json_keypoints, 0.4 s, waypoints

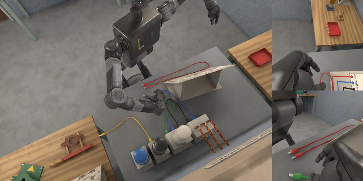R 304 -155 922, -50 -5 -87, -23 97 8, 16, tips 15 25 125, 15 69 126, 6 44 75, -10 40 66, -21 39 60. L 288 430 1204, 53 -46 -71, -13 -88 46, 16, tips 15 -25 124, 16 -69 126, 7 -43 74, -10 -40 66, -21 -39 59. Base. Camera 629 -528 2089, -34 24 -91, 67 74 -6
{"right": {"points": [363.5, -148.6, 1025.9, 308.0, -172.2, 920.6, 299.6, -137.5, 923.3], "thumb": [15.2, 25.4, 124.6], "index": [15.3, 68.5, 125.7], "middle": [6.3, 43.7, 74.5], "ring": [-9.8, 40.0, 66.0], "little": [-21.4, 39.3, 59.6]}, "left": {"points": [224.1, 485.2, 1289.4, 285.9, 414.7, 1212.3, 290.6, 446.3, 1195.6], "thumb": [14.9, -24.9, 124.2], "index": [15.5, -68.8, 125.9], "middle": [6.6, -43.2, 73.6], "ring": [-10.1, -40.2, 66.3], "little": [-21.3, -39.2, 59.2]}, "base": [0.0, 0.0, 0.000]}

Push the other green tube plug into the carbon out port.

{"right": {"points": [353.0, -143.4, 1009.5, 299.2, -187.4, 910.0, 284.4, -154.6, 910.0], "thumb": [14.8, 25.6, 124.9], "index": [14.8, 68.9, 125.4], "middle": [6.3, 43.8, 74.7], "ring": [-9.9, 40.8, 65.7], "little": [-21.0, 39.3, 60.3]}, "left": {"points": [224.4, 485.0, 1289.7, 285.9, 414.6, 1212.3, 290.6, 446.3, 1195.6], "thumb": [15.1, -24.8, 124.4], "index": [15.9, -69.6, 125.9], "middle": [6.5, -42.8, 72.8], "ring": [-10.3, -39.9, 66.0], "little": [-21.0, -39.3, 59.3]}, "base": [0.3, -0.3, 0.000]}
